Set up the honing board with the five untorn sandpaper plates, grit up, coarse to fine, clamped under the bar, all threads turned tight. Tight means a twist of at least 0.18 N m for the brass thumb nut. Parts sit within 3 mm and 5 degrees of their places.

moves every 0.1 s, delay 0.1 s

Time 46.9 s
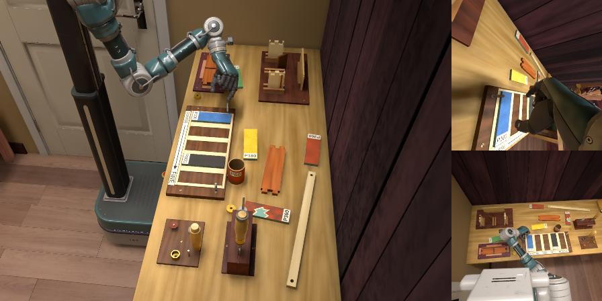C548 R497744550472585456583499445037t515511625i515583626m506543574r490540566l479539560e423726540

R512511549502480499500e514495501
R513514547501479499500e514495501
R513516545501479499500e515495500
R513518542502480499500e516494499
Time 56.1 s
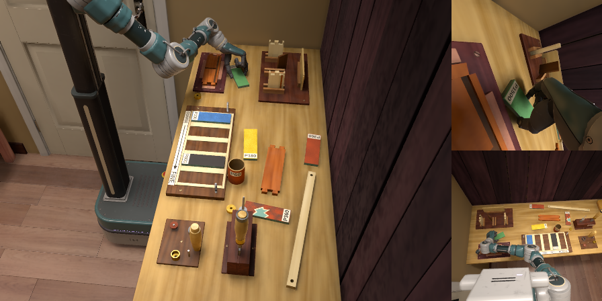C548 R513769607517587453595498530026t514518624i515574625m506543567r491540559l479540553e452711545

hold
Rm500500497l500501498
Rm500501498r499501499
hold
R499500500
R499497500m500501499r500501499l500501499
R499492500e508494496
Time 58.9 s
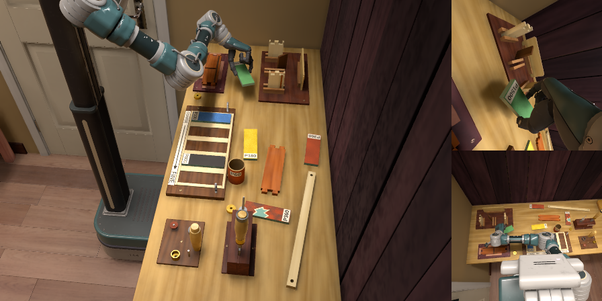C548 R517749580517587453595498530027t514518624i516575626m506545563r490542556l478542551e466702512

B514440500
B514441500
B513444500
B512449500
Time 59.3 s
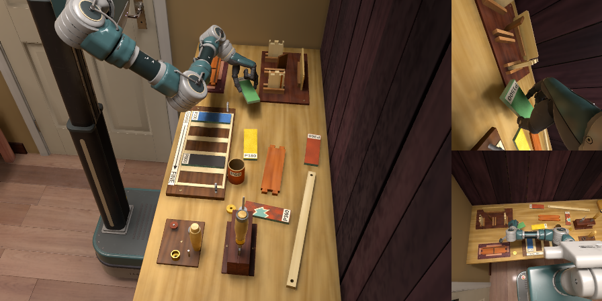C548 R520749555517587453595498531027t514518624i516575626m506545563r490543556l478542551e470702488

B510456501
B509464501
B506473500
B504483500
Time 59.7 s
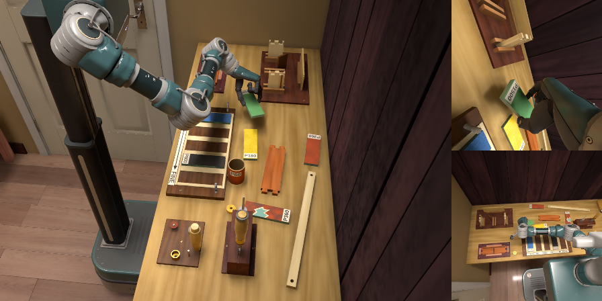C548 R522749540517587453595498531027t514518624i516575626m506545563r490543556l478542551e472702475

Rt502521496
hold
hold
hold
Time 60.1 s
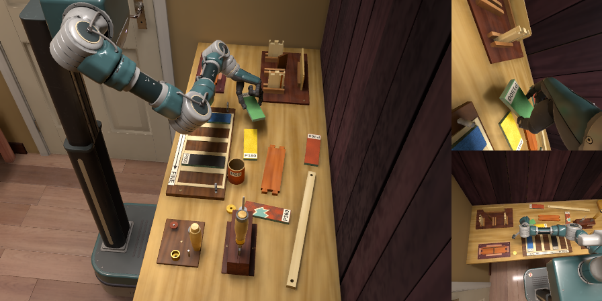C548 R522749538517587453595498531027t514518624i516575626m506545563r490543556l478542551e472702471

hold
hold
hold
hold
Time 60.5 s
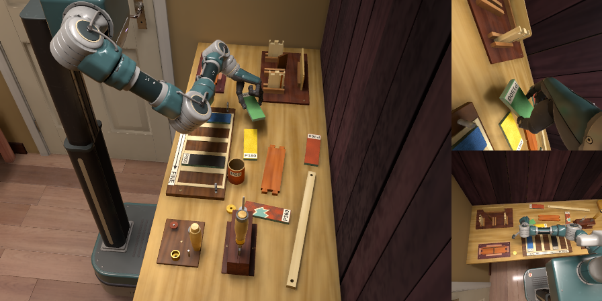C548 R523749538517587453595498531027t514518624i516575626m506545563r490543556l478542551e472702471

hold
R495499497500498500500
R489499492500495500500
R479499483500491500500
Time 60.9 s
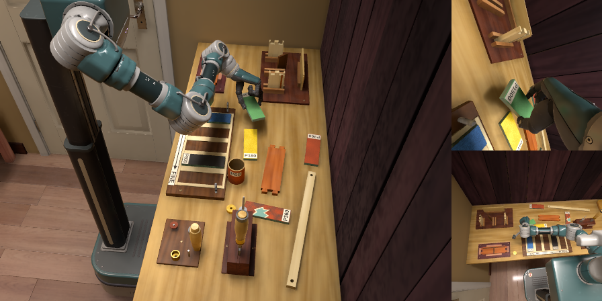C548 R522749537518587453595498532027t514518624i516575626m506545563r490543556l478542551e472702470

R471499477500487500500
R463501470499483501500
R458502467499480501500e490496443
R457504465499479500500e487492440
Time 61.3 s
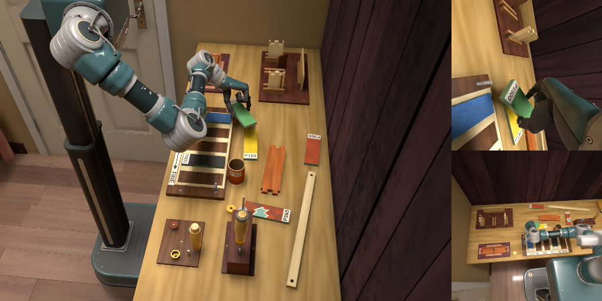C548 R510749527526586457586499550027t514518624i516575626m506545563r490543556l478542551e470703455

R458505464500479500500e484488440
R460506462499480501500e481485440
R462507459499480501500e478480440
R465507457499479501500t503521496i501480495e474474440
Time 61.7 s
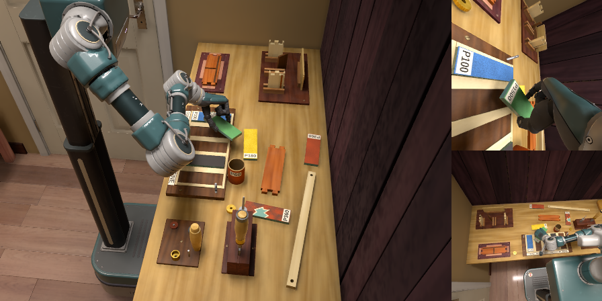C548 R494752512538586466568499573027t514518624i516575626m506545563r490543556l478542551e463699431

R468507456499479501500e470468441
R471506454499479500500e467463444
R475506453499480500500e463459447
R480505452499480500500e461455452
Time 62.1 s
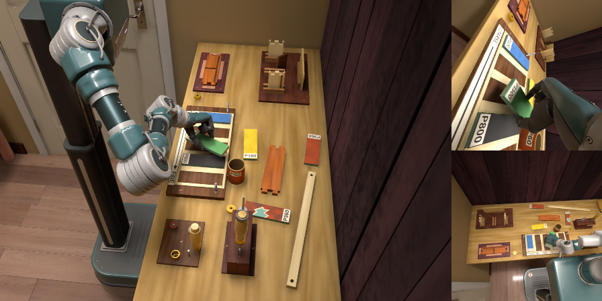C548 R481755492547586478541500591027t516518624i514575625m506545563r490543556l478542551e448684402

R486504452499480500500
R491504456500482500500t500521495
R496505461500484500500
R501507470499487500500
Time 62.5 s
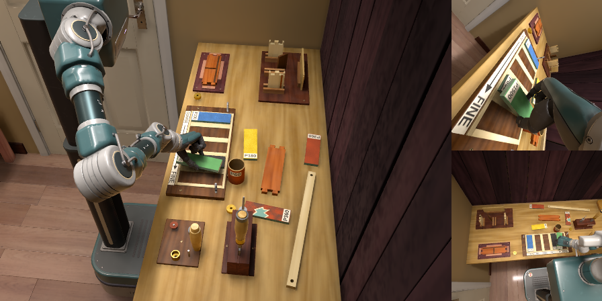C548 R477757476551585489519501598027t516518624i514575625m506545563r490543556l478542551e436671391

R503509478499490500500
R503510489
R501508495500498500500
R499504500t499521495i503480495
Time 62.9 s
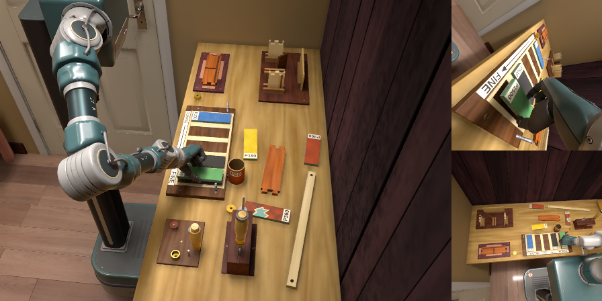C548 R479761468553585495508502600027t515518624i514575625m506545563r490543556l478542551e430665388

R499501501
hold
hold
hold
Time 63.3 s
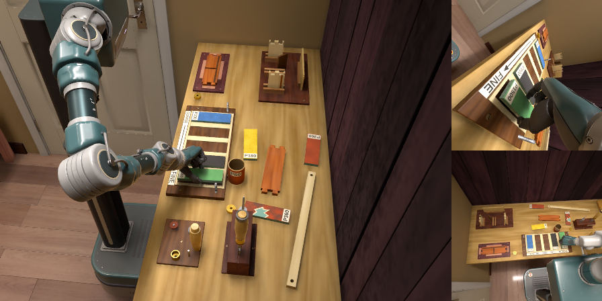C548 R479762468553585495507502600027t513518624i515575625m506545563r490543556l478542551e430666388

hold
hold
R499499502
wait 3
R499500502500500501500
R499501502501501501500
R500501501501501501500
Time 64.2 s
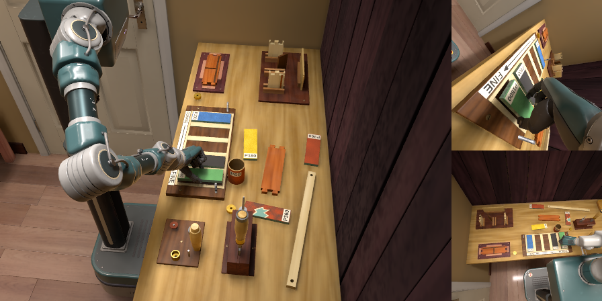C548 R479762468552585495507502600027t513518624i515575625m506545563r490543556l478542551e431666388

R499502501
R499501501
R499502502
R499502501
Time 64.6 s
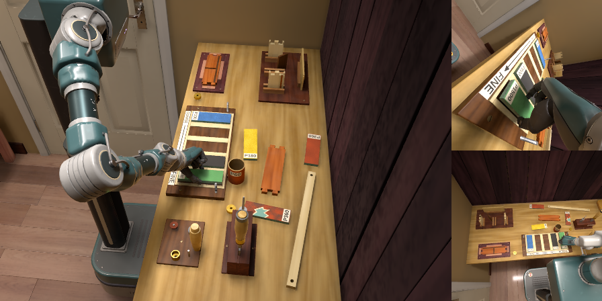C548 R479763468551586495508501600027t513518624i515575625m506545563r490543556l478542551e430667389

R499502501
R499502501
R499502501
Rt502521496
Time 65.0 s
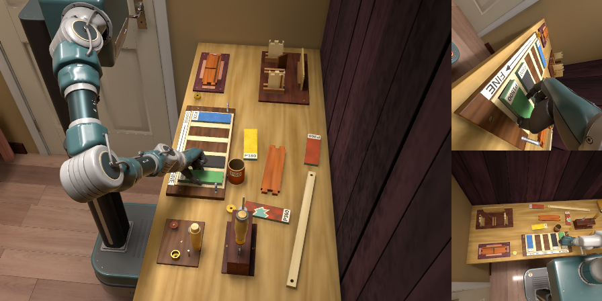C548 R479764468551586495508501600027t513518624i515575625m506545563r490543556l478542551e430668389

R499501501
hold
hold
Rt501511499i502490499
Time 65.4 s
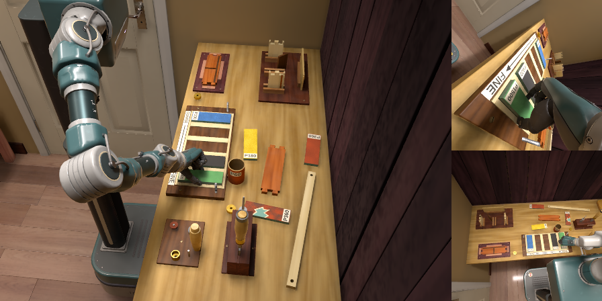C548 R479764468551586496508500600027t514517624i515574625m506545563r490543556l478542551e430668389

Rt500501500i500501500
Rt500499500
Rt500499500i500502500
R500501501t499499499i500503500
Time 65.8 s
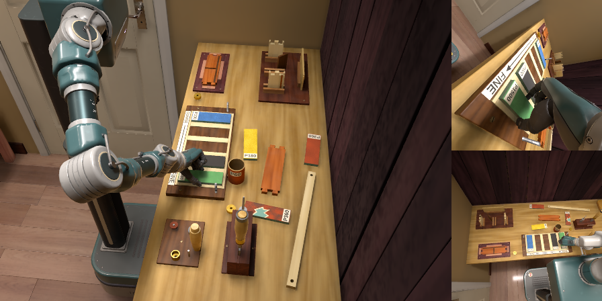C548 R479764468551586496508500600030t514515625i514575625m506545563r490543556l478542551e430668389

Rt499498499i500504500
Rt499497499i500505500
Rt500497500i500506500
hold
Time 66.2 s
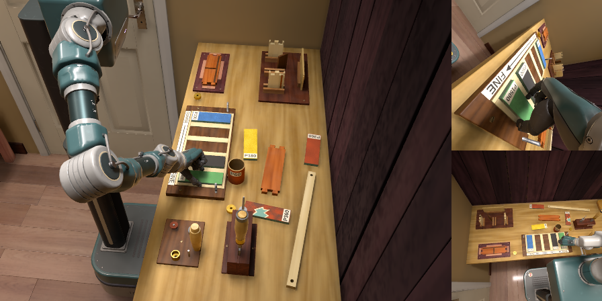C548 R479764468551586496508500600034t513512624i514577625m506545563r490543556l478542551e430668389

Ri501505501
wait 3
Rt500501500i501503500
hold
R499500502
R499498502
R499496502i501502500
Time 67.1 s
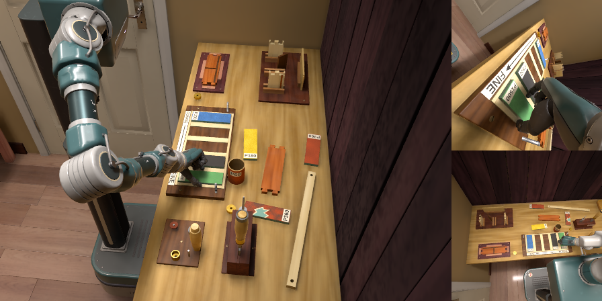C548 R479764468551586495508500600037t513512624i515582625m506545563r490543556l478542551e430668389

R499492501i500499500m500499502r500499501l500499501
R499487500t501500500i500498500m500499505r500499504
R499486501t502501500i500498500m500500506l500499504
R499489501m500500506r500499507l501499503
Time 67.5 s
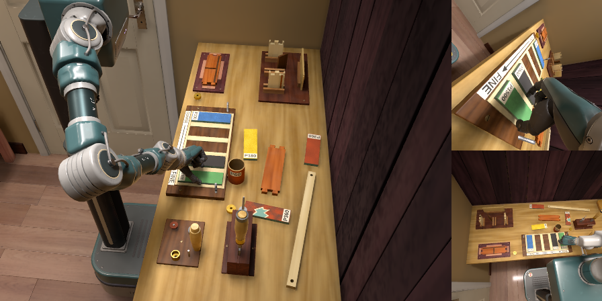C548 R479760468551586495508501600036t514512624i515582625m506544567r490542559l478541552e430665388

R499494501i500499500m500500506l501499506
R499497501m500499505r500499505
Rl500499504
Rl500500502
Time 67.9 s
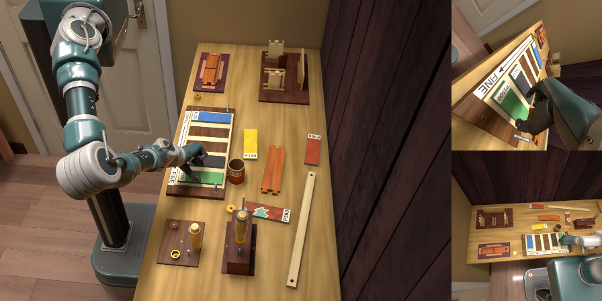C548 R479758468551586495508501600034t515513624i515581625m506544573r490540565l479539558e430664388

hold
R500499501
R499495501
R499488501
R499477502
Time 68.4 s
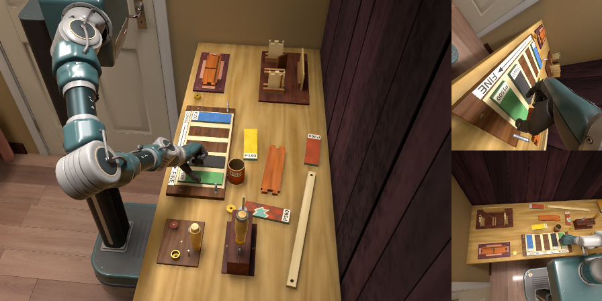C548 R479757468551586495508501600034t515513624i515581625m506544574r490540566l478539559e430662387

R500467502
R500460501
R499459501e482476493
R499464501e481482495
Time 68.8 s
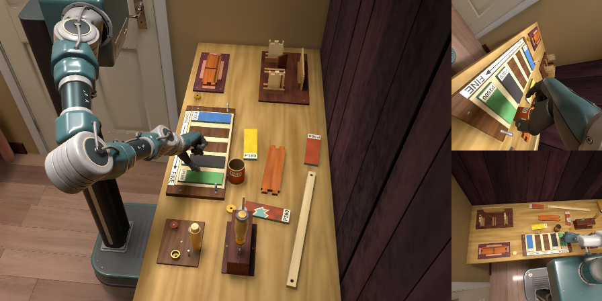C548 R479744468551586495508501600034t515513624i515581625m506544574r490540566l478539559e428655385

R499472502e482489496
R499481502e486493497
R499488502e490496498
hold
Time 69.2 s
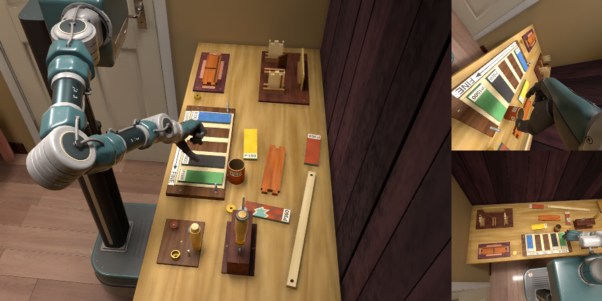C548 R478734468551586495508501600034t515513624i515581625m506544574r490540566l478539559e421650384

hold
R499500501
hold
hold
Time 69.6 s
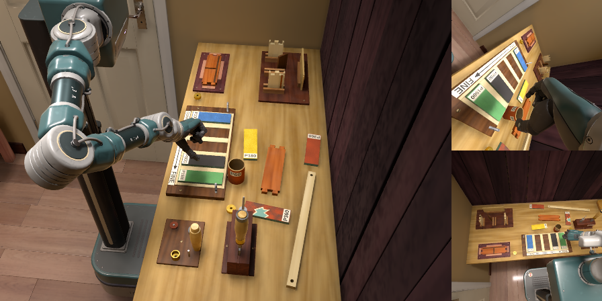C548 R478733468551586495508501600034t515513624i515581625m506544574r490540566l478539559e420649384

R499500502
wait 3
R499501502
hold
R499500502
hold
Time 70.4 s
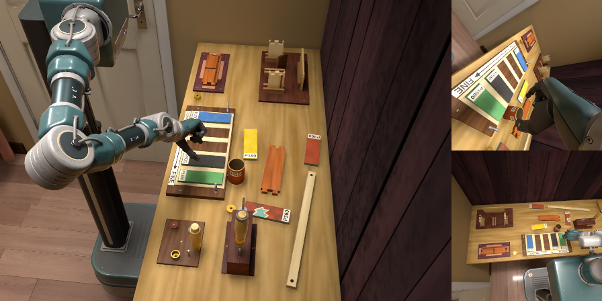C548 R478733468551586495508501600034t515513624i515581625m506544574r490540566l478539559e421649384

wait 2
R502501501499501500500
R507501501
R514502502499502500500
R520502503499503499500
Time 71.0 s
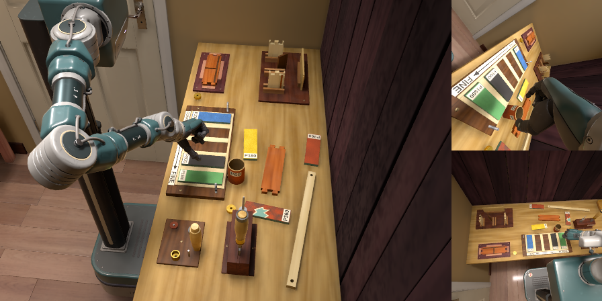C548 R480733468551586494509502600034t515513624i515581625m506544574r490540566l478539559e422649384

R526502504498504499500e519508505
R532500507499505499500e521511506
R537499510500507498500e524514508
R542496515502509497500e528516511
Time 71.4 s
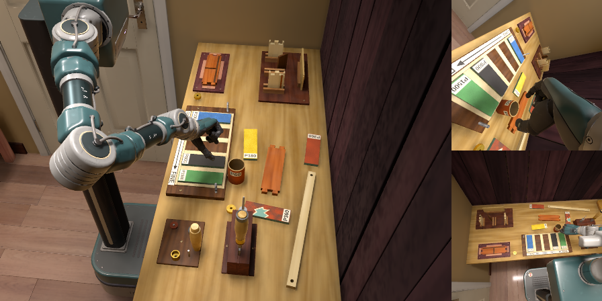C548 R492734469551585489515503599034t515513624i515581625m506544574r490540566l478539559e430652386

R546494521504510497500e531519514
R549491527507512498500e531523516
R551489532510514499500e532526520
R551485535513516499500e529531523
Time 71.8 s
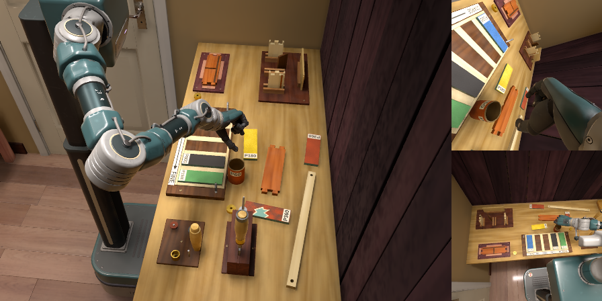C548 R514731479551585488532494594034t515513624i515581625m506544574r490540566l478539559e446662393

R550482538515518500500e526536526
R547481538518520502500e522539529
R545481536521521504500e519541532
R542482532523523506500e514542534
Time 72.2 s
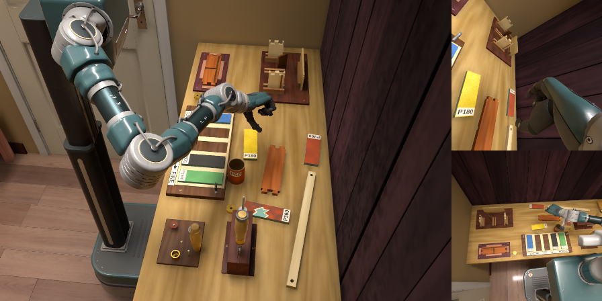C548 R531724493547588495553477581034t515513624i515581625m506544574r490540566l478539559e455673402

R538485527524524508500e510543536
R534488522525525510500e505542537
R529494515526525512500e501540538
R525499509525524514500e497538537
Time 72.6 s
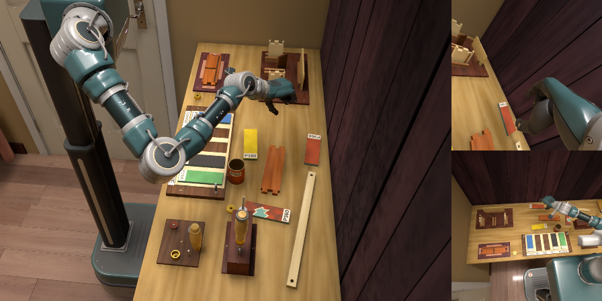C548 R546719503535593512579463548034t515513624i515581625m506544574r490540566l478539559e460690416

R520505504524523515500e494535536
R515510501523522515500e492531535
R511515498521521515500e490527532
R507517497519519515500e490523529
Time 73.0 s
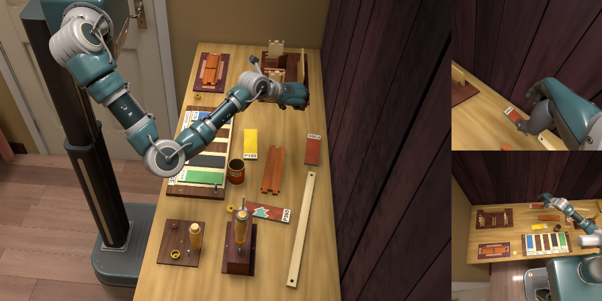C548 R554721505522591535596473509034t515513624i515581625m506544574r490540566l478539559e458704431

R504518497516516514500e491519526
R501517497513513512500e492515521
R499514498510511510500e493511517
R499510499507508507500e495507512
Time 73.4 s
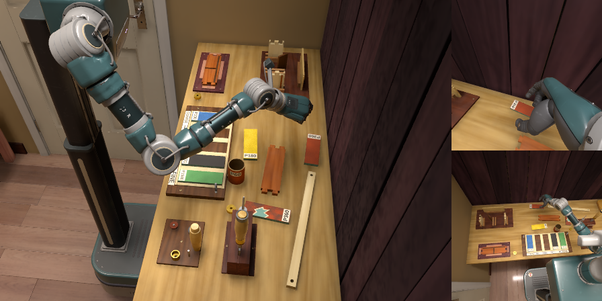C548 R555728504514585551599493485034t515513624i515581625m506544574r490540566l478539559e454712441

R499506500504504504500e497504507
hold
hold
hold
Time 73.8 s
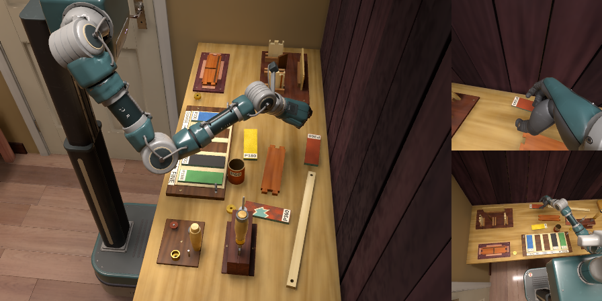C548 R555730503513583555598499479034t515513624i515581625m506544574r490540566l478539559e453714445

R499499501
hold
hold
R499499500
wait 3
R501504501t500499500i500501500
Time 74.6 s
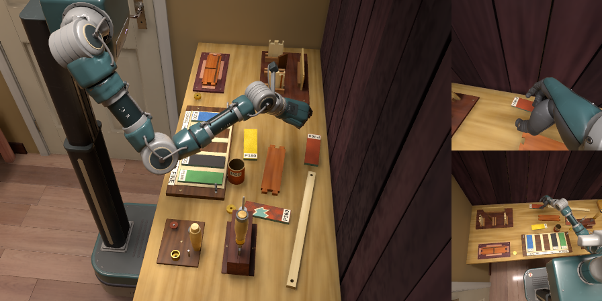C548 R555730503513583554598499479034t515513624i515581625m506544574r490540566l478539559e453714444

R505511501
R513522501
R520532500500500499500
R527540499
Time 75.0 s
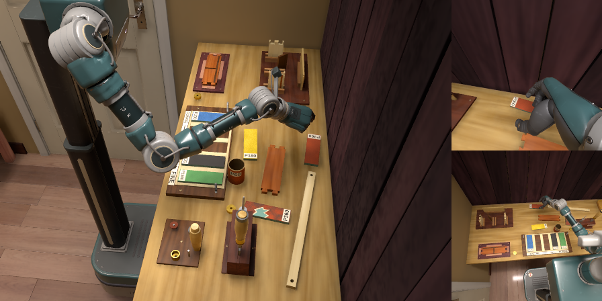C548 R559736503513583555598499479035t515512624i515581625m506544574r490540566l478539559e453714446

R530543498
R529540498500501499500
R524536499499501498500
R516530500
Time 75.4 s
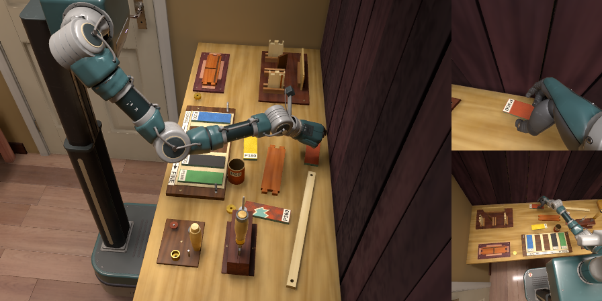C548 R571753502513583555598498479035t515512624i515581625m506544574r490540566l478539559e460711452

R509525500
R503518500
R500511501500500500500
R499505501
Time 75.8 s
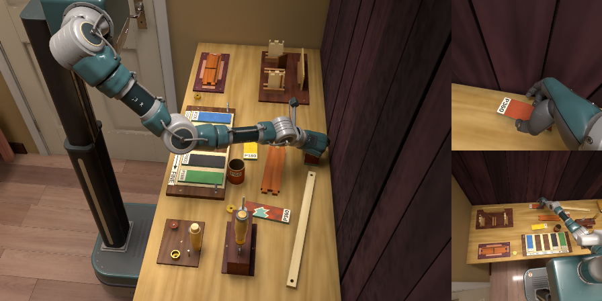C548 R575762502514583554598497479035t515512624i515581625m506544574r490540566l478539559e465708457

hold
hold
hold
R499499502
R500501502
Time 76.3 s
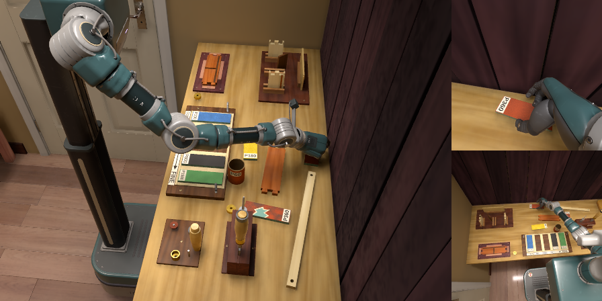C548 R575763502514583554598497479035t515512624i515581625m506544574r490540566l478539559e465708458

R500503502
R499505501
R498506501
R498507501
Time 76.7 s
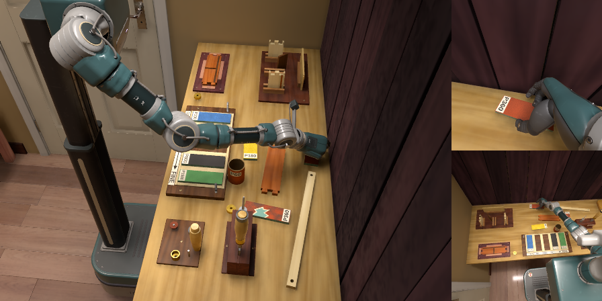C548 R576765502514583554598497479035t515512624i515581625m506544574r490540566l478539559e466707459

R498507501
R499506501
hold
R499501501
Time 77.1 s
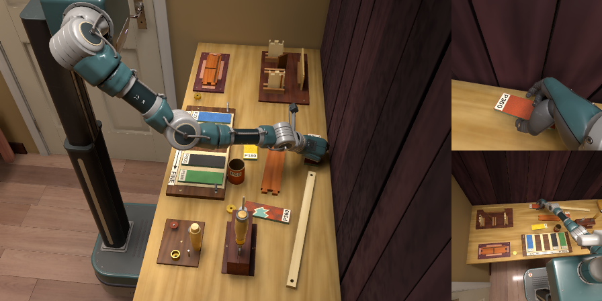C548 R576768502514583555598497479035t515512624i515581625m506544574r490540566l478539559e467707460

R498500501
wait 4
R498499501
hold
R498499501
hold
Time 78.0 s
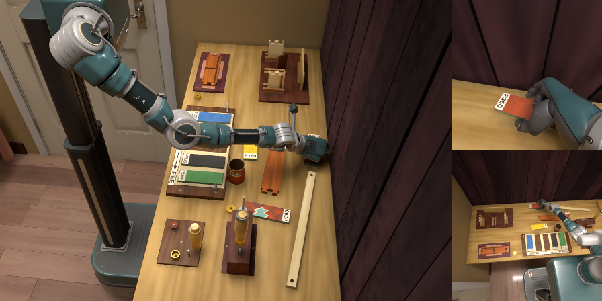C548 R576768502514583555598497479035t515512624i515581625m506544574r490540566l478539559e467707460

hold
Rt500505500i500495500
hold
Rt500505500i500495500
Rt500504500i500495500
Rt500499500i500499500
Rt500506499i500494499m500500499r500500499
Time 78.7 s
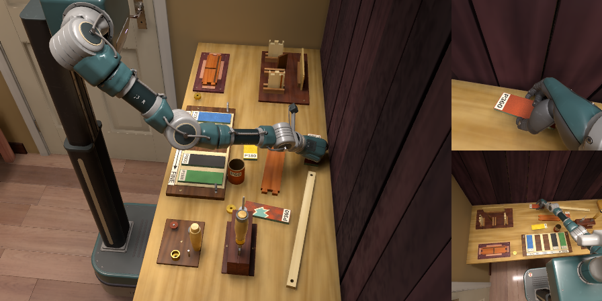C548 R576768502514583555598497479028t515517624i515576625m506544573r490540565l478539559e467707460

Rt501514498i502486498m500500497r500500497l500500497
Rt501520497i502481496l501500497
Rm500500497r500500497
Rt501521496i502480495m500500497r500500497l501501498
Rm500500497l500500498
Rm500500497r500500497l500500498
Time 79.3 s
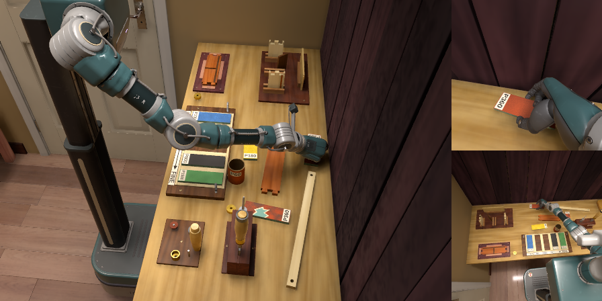C548 R576768502514583555598497479026t515518624i515575625m506544568r490540561l479540555e467707460

Ri502480496m500500497r500500497l500500498
hold
Rm500500497r500501498l500501498
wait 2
R498496501m500501498r499501499l500501499
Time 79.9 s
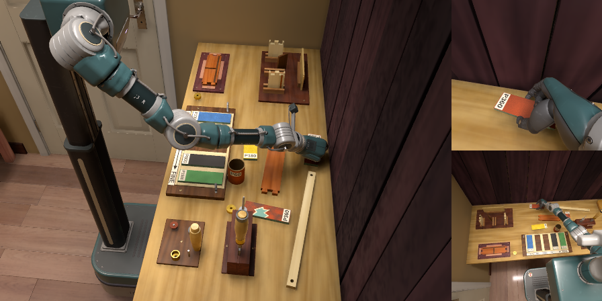C548 R576768502514583555598497479026t515518624i515575625m506544564r491541558l479541552e467707460

R498492501
R499485501
R499480501r500501499
R498478501
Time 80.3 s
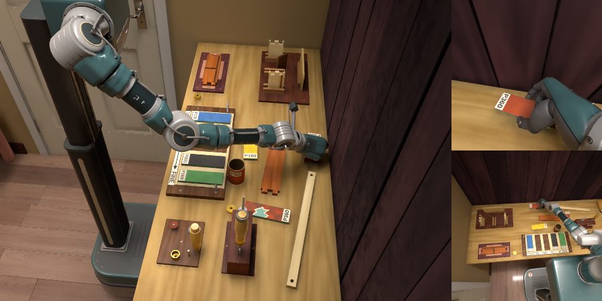C548 R575766502514583554598497479027t515518624i515575625m506545563r490542557l478542551e466708459

R498481501
R499486501
R499492501500499500500
hold
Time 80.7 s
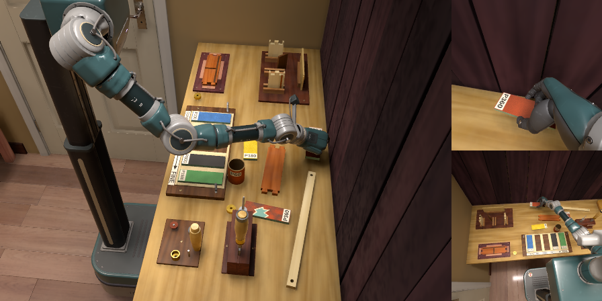C548 R575759502514583554598497479027t515518624i515575625m506545562r490542556l478542551e465708457

R499497501
hold
hold
hold
